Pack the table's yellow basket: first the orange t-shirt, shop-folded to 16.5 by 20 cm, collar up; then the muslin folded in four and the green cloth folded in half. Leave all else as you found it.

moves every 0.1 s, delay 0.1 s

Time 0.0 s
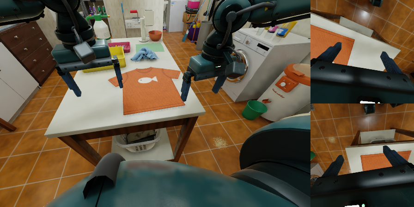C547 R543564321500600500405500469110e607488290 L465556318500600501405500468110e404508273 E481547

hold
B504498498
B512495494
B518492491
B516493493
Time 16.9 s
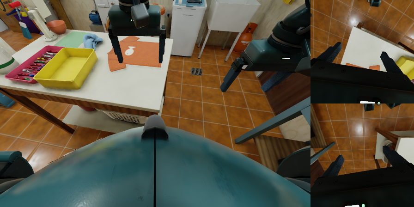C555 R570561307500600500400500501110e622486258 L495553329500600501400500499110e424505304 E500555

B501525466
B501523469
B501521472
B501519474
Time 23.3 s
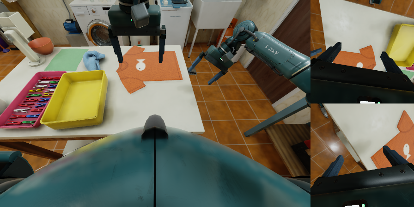C555 R555593357455589492412457522110e615553292 L495553329500600501400500499110e423505305 E500555

R471493518504490484500e465474531
R477490517504491484500e467473524
R483488516505493485500e469477520
R487488514505494486500e473477515
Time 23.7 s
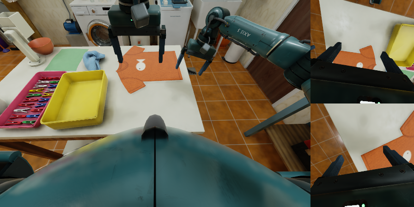C555 R545590363475596491403476508110e600542305 L495553329500600501400500499110e423505305 E500555

R490488512505495488500e477478512
R493488511505496490500e481482509
R495489509504497492500e484485506
R496492507503498494500
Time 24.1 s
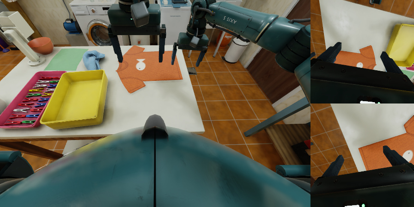C555 R541584369495600498400495499110e590534310 L495553329500600501400500499110e423506305 E500555

R498496504502499496500
hold
hold
R500500500
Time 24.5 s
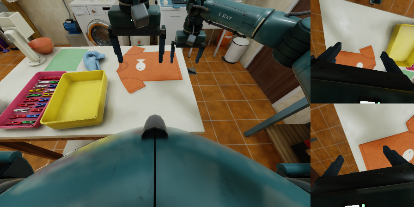C555 R540582371500600500400500498110e586530312 L495553329500600501400500499110e423505305 E500555

hold
R500501500500500500460 L499502501500500500460
R499502500500500500460 L497505503500500500460
R499504501500500500460 L495511506500500500460
R499506502 L492518511500500500460
R500509503 L489525514500500500460
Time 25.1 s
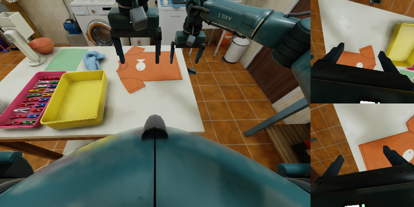C555 R540583371500600500400500498110e586531312 L494555330500600501400500499091e422507306 E500555

R499512504 L486530518500500500460
R499513504500500500460 L484534520500499500463
R499514504500500500460 L483537521
R499516504500500500460 L484537521
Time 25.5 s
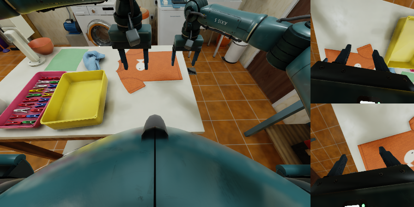C555 R539587373500600500400500498085e585533312 L489567337500600501400500499055e419514307 E500555

R499516503500500500460 L485537520500500500500
R499516503 L486535518e496515501
R499516503 L488533516
R499517503 L489531515
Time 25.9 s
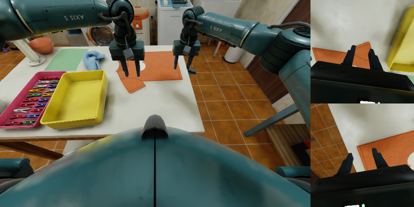C555 R539594374500600500400500498049e583536313 L482583345500600500400500499036e417522307 E500555

R500516503 L491531514500499500500
R499516503 L492530512
R500516503 L494528510
R500516502 L495526508
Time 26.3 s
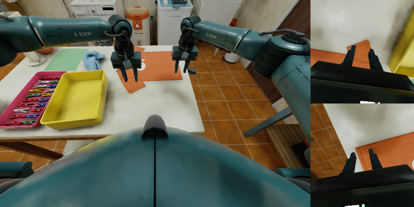C555 R539601375500600500400500498036e580540313 L478596351500600500400500498036e417528308 E500555

R500517502 L497525508
R499517502 L498524507
R500516502 L498522505
R500515501 L498518504
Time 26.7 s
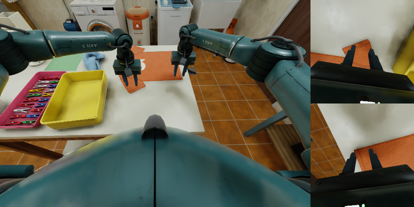C555 R539608376500600500400500498036e578543313 L477607354500600500400500498036e419534309 E500555

R500513501 L500514503
R500510501 L500511502
R500507501 L500508500
R500504500 L499504500
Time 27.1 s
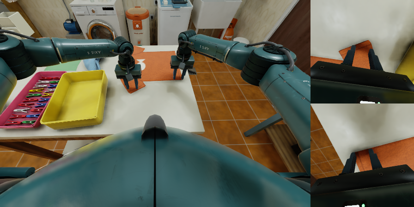C555 R539613377500600500400500498036e576546313 L477613355500600500400500498036e420537309 E500555

hold
hold
hold
R500502501 L500501501
R499504503 L500504501
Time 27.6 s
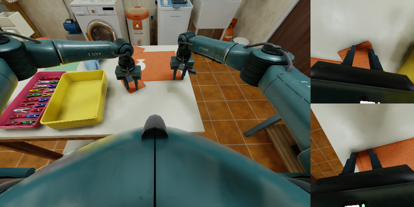C555 R539614377500600500400500498036e576546313 L476614355500600500400500498036e420538309 E500555

R498504504 L501506501
L500506501
R499504501 L500504501
L500504500
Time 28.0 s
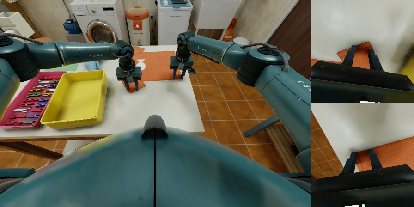C555 R538614378500600500400500498036e574547314 L477616356500600500400500498036e420539310 E500555

L500504500
L500504500
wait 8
R498503500499500501490 L501503500500500500490
R494503500499500501490 L505504500500500500490
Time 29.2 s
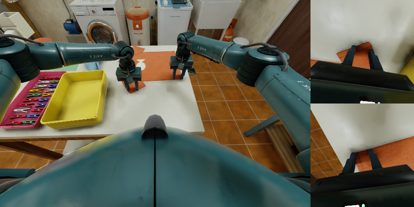C555 R538614379500600501400500498036e574547314 L477616356500600500400500498036e420539310 E500555

R491504500500500500490 L508504501499500500490
R492504500500500500490 L507503500499500500490
R494504500500500501490 L505503500500500500490
R497504500499500501490 L502504500500500500491
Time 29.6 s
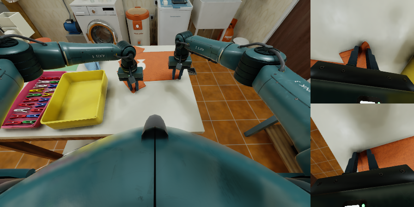C555 R536614379501600501400501498021e572547314 L479616356500600500400500498018e422540311 E500555

R498504500499500501492 L501504500499500500492
R499504500499500500494 L500503500
L499503500500500501495
L499504500
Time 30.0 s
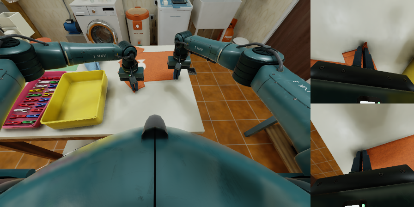C555 R535614379500600500400500498004e571547314 L480616356500600500400500498006e423540311 E500555

hold
hold
R499503499 L499502500
R499501499 L499500500499500500500
R500498499500500501500 L499496499
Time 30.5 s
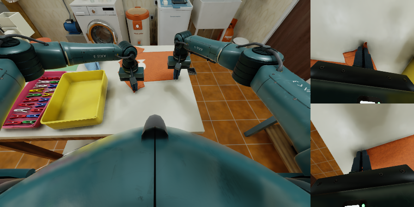C555 R535614379500600500400501498004e571547314 L480616356500600501400500498004e423539311 E500555

R500494499 L500491498499499500500
R500491498 L500487497
R500489497 L501486497
R501489495 L501484497
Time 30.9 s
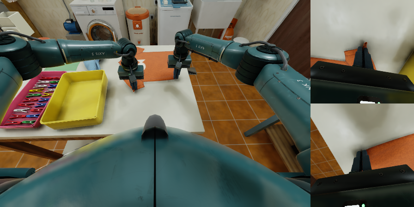C555 R535612378500600500400500498004e573545314 L479613355500600500400500498004e422538310 E500555

R501489493 L502482495
R502487490 L502480493
R502486488 L502479492
R502489489 L502481493499500500500
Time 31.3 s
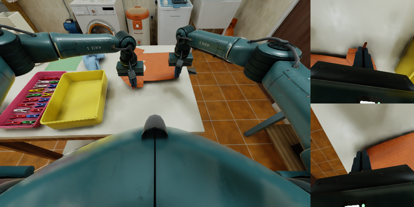C555 R536607375500600500400500498004e578543313 L480606353500600500400500498004e420534310 E500555

R501492491 L502486495
R501496495 L501493497
hold
hold
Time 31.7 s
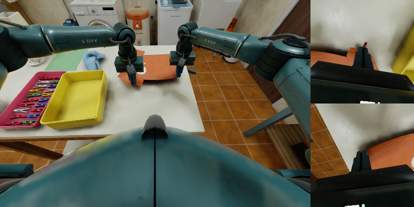C555 R536604371500600500400500498004e583541312 L481600351500600499400500497004e419531309 E500555

hold
R500500500
hold
L500500500
R500499499 L500499500
R501498497 L500497498
R502496495 L501494496
R502494491 L502491494
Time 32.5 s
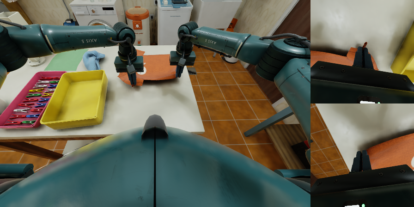C555 R536603370500600500400500498004e584541312 L481599350500600499400500497004e419531309 E500555

R502492487 L502487492
R503490483 L502483488
R503487480 L502480486
R504483476 L503476483
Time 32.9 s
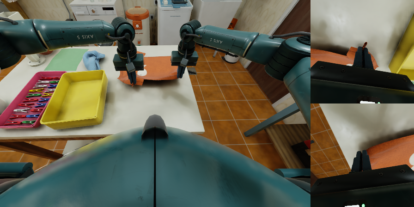C555 R537600365500600500400500498004e589539310 L481594347500600499400500497004e417528308 E500555

R504480473 L504472481500501500500
R505478470 L505469479
R505476468 L505467478e496481495
R504475468 L505466478500500500500e496479494
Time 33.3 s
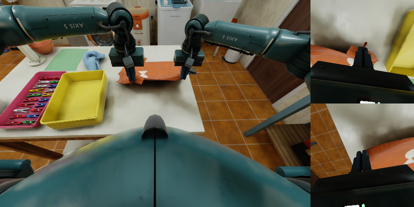C555 R539593354500600500400500498004e598535307 L483583339500600500400500498004e415523306 E500555

R504474468 L505466478
R504474469 L504466478
R503473469 L504465477
R502472470 L503465477
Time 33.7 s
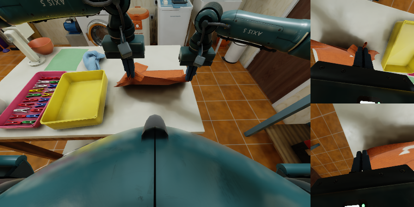C555 R541582340500600500400500498004e606530302 L485569330500600500400500498004e413514304 E500555

R502471469 L502465477
R501470469e511483490 L502465477
R501469469 L501465476500501500500
R500468470500499500500 L500465476
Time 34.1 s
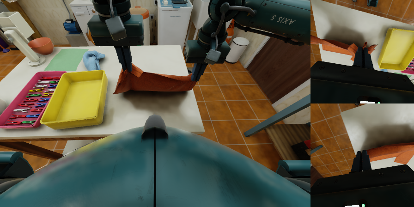C555 R542572329500600500400500498004e611525298 L486556322500600500400500498004e413507301 E500555

R499468471 L499465476e499479489
R499467472 L499465478
R500467473 L499465479
R500467475 L500465479
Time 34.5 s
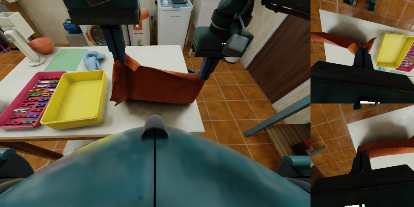C555 R542557315500600501400500498004e613518295 L485539311500600500400500498004e412499297 E500555

R500467478 L500465480
R500467479499500500500e500480493 L500466482e503477485
R500467480e500474488 L500467483e502473481
R501467481e500473487 L501466484e503476482
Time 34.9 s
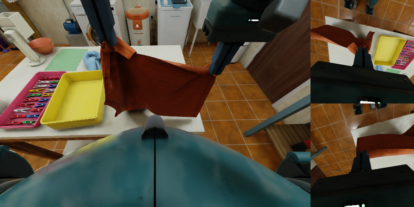C555 R542543305500600500400500498004e613511292 L485525303500600500400500498004e413491293 E500555

R501468483e499478489 L501467485e504477481
R500470486e498479489 L500470487e503479481
R500473488e498479487 L500473488e504484486
R500476490e498483490 L500477490e504488489
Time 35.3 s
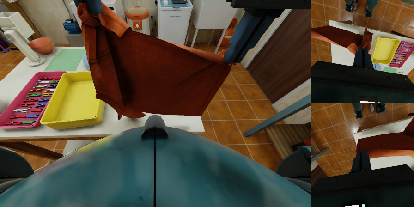C555 R542531299500600500400500498004e613500287 L485512297500600500400500498004e415481285 E500555

R500480492e498488493 L500480492500500499500e503488488
R500483494e498490494 L500484494e502489488
R500487496e499490493 L500488495e502491490
R500491497e500491493 L500492497
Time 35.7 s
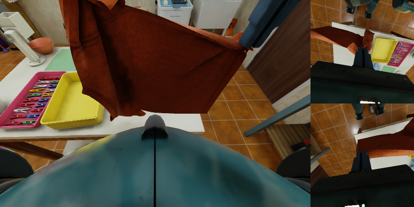C555 R542522295500600500400500498004e612494284 L485503293500600500400500498004e416476280 E500555

R500495499e500494494 L500495499
Re501497496 L500498500
hold
hold
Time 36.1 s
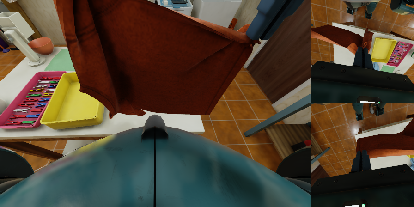C555 R542518294500600500400500498004e611491281 L485500292500600500400500498004e417475278 E500555

hold
hold
hold
hold
